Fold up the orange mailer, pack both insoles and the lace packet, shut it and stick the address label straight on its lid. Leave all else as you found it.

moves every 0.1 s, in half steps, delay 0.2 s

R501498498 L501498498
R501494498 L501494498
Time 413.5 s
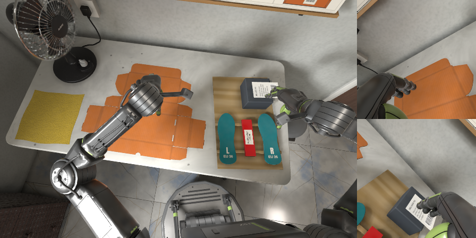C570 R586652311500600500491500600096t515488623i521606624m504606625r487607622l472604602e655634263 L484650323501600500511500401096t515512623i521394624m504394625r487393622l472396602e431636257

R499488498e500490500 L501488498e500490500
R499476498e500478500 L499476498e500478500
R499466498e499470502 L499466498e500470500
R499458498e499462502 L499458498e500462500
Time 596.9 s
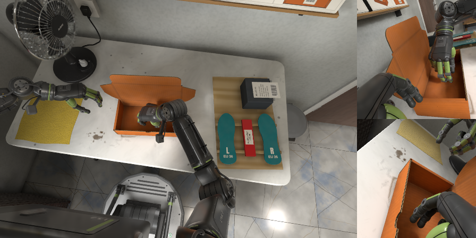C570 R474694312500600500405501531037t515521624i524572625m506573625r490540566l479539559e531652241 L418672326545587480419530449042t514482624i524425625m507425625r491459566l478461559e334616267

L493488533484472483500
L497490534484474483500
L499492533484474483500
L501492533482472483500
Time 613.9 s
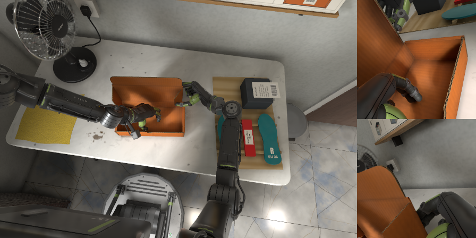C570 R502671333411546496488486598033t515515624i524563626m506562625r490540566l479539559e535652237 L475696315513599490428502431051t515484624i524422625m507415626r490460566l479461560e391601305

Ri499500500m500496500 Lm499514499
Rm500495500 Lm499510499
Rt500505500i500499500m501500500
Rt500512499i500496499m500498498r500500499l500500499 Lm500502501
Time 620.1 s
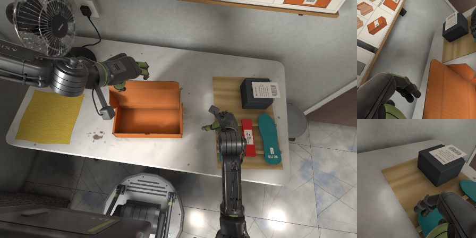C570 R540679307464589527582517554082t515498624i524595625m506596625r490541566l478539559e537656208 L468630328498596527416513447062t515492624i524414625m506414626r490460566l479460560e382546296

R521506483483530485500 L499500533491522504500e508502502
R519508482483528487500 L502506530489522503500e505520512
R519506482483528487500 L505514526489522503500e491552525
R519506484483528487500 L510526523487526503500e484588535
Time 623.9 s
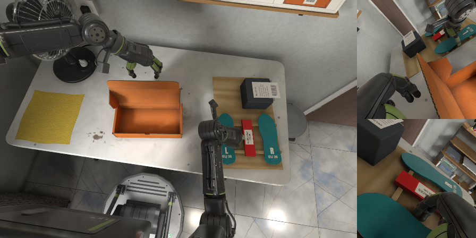C570 R555696298500600507600500499071t515503624i523589625m506589625r490541565l478539559e529659218 L473644342499600500400499491062t515492624i524414625m506414626r490460566l479460560e386577306

Rt500512500i500492500m500494500r500500497
Rr500500497l501500498
Rl500500498
Rr500500497l500500498
hold
Ri499492500r500501497l500501498
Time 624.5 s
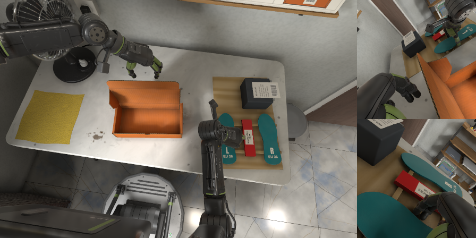C570 R555696298500600507600500498070t515504624i524589625m506589625r490540560l479540554e529659218 L473644342499600500400499491062t515492624i524414625m506414626r490460566l479460560e386577306

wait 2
R497466497500498500500r500501498l500501498e512496503
R491436494500494500500e517492505
R478428488503484497500e519494493
R463436482503474495500t501513500r499501499
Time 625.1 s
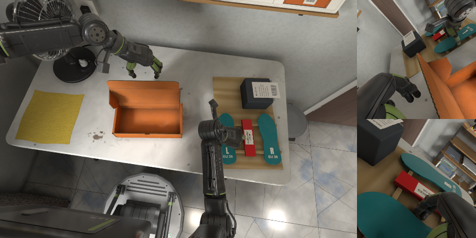C570 R554692297500600507600500500070t515504624i524589625m506589625r490542557l478542552e531658218 L473644342499600500400499491062t515492624i524414625m506414626r490460566l479460560e386577306

R452446477502466492500
R445454479504464493500
R439462480503462495500
R435468481501462496500
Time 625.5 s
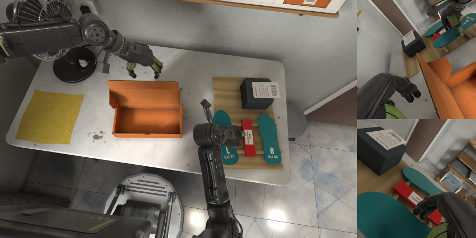C570 R546679294503600509598495520070t515504624i524589625m506589625r490543556l478542551e535657212 L474644342499600500400499491062t515492624i524414625m506414626r490460566l479460560e386577306

R432474484501464496500
R429476485503464497500e510494486
R426480489503462497500e508494492
R421486493501462498500e500498500
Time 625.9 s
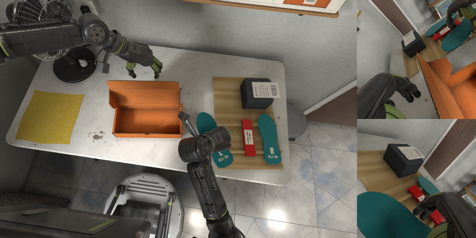C570 R532672290503599512588492547070t515504624i524589625m506589625r490543556l478542551e536656207 L473644342499600500400499491062t515492624i524414625m506414626r490460566l479460560e386577306

R419490499501462498500e493502511
R416492505501462498500e491506518
R415494508498462499500
R415496515498462501500
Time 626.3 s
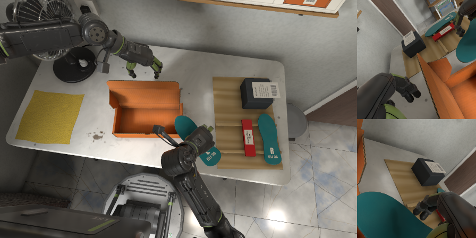C570 R515670289502599513570490570070t515504624i524589625m506589625r490543556l478542551e535657208 L473644342499600500400499491062t515492624i524414625m506414626r490460566l479460560e386577306

R416498521498464501500
R418500528498464501500
R420502535496462501500
R427504541496462501500e483498557
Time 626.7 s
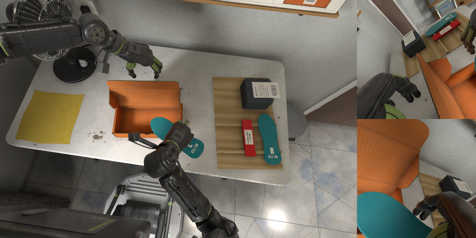C570 R496670293498599511548491587070t515504624i524589625m506589625r490543556l478542551e530659217 L473644342499600500400499491062t515492624i524414625m506414626r490460566l479460560e386577306

R431506548495462503500e485494562
R438508556495464503500e485492562
R448512565493464502500
R458512565493466502500
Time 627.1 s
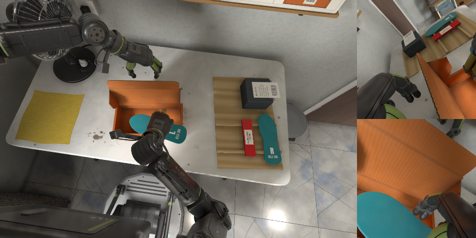C570 R480672303495600505521496598070t515504624i524589625m506589625r490543556l478542551e526658230 L473644342499600500400499491062t515492624i524414625m506414626r490460566l479460560e386577306

R477506541497480503500
hold
hold
hold
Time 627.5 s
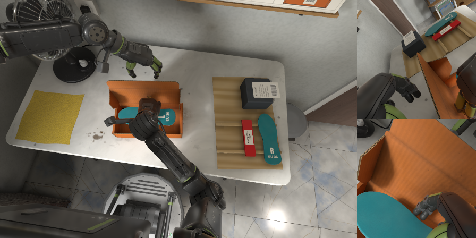C570 R472674314494600500501500600070t515504624i524589625m506589625r490543556l478542551e524656238 L473644343499600500400499491062t515492624i524414625m506414626r490460566l479460560e386577306

hold
hold
R502500501
hold
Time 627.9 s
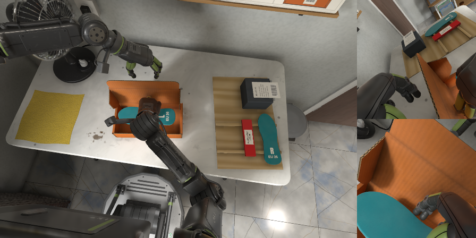C570 R472674314493600501502500600070t515504624i524589625m506589625r490543556l478542551e524656238 L473644342499600500400499491062t515492624i524414625m506414626r490460566l479460560e386577306

hold
hold
R501518498
R501540498
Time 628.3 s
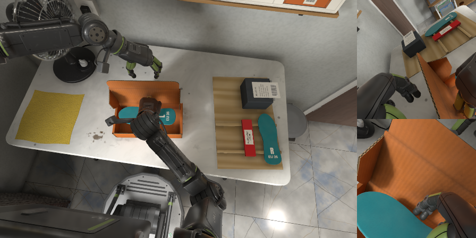C570 R473674314493600500502500600070t515504624i524589625m506589625r490543556l478542551e524656238 L473644342499600500400499491062t515492624i524414625m506414626r490460566l479460560e386577306

R499550498
R498548499
R500548500500502500500
R501546498
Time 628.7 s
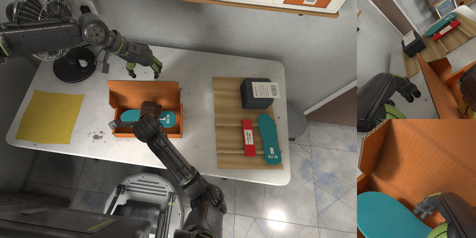C570 R473684314493600500502500600070t515504624i524589625m506589625r490543556l478542551e525657234 L473644342499600500400499491062t515492624i524414625m506414626r490460566l479460560e386577306

R498538499
R500526500
R501518498
R501512498
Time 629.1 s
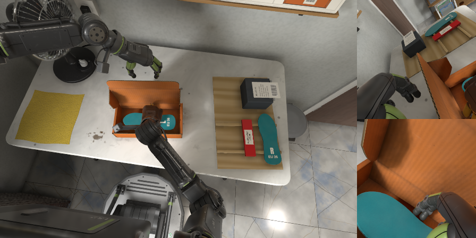C570 R472693314493600500502500600070t515504624i524589625m506589625r490543556l478542551e524658231 L473644342499600500400499491062t515492624i524414625m506414626r490460566l479460560e386577306

R501510498
R498508499t502513500
R498508499
R501506498
